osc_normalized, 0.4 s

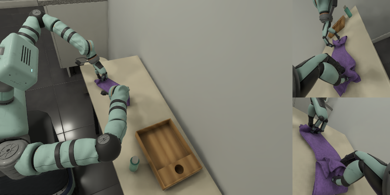R 606 22 847, -1 12 -99, 71 70 7, 32, tips 13 17 104, 18 62 105, 3 62 105. L 537 188 836, 3 -4 -100, -59 81 -5, 2, tips 12 -26 105, 18 -41 105, 3 -42 105. Base. Camera 352 -587 1690, 35 52 -78, 91 -40 14

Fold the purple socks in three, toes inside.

[-0.022, 0.282, 0.017, 0.034, 0.001, 0.000, 0.20, 0.000, 0.000, 0.000, 0.000, 0.000, 0.000, 0.000, 0.000, 0.000, 0.000, 0.000, 0.000, 0.000, 0.000, 0.000, 1.00, 0.000, 0.000, 0.000, 0.000, 0.000, 0.000, 0.000, 0.000, 0.000, 0.000, 0.000, 0.000]
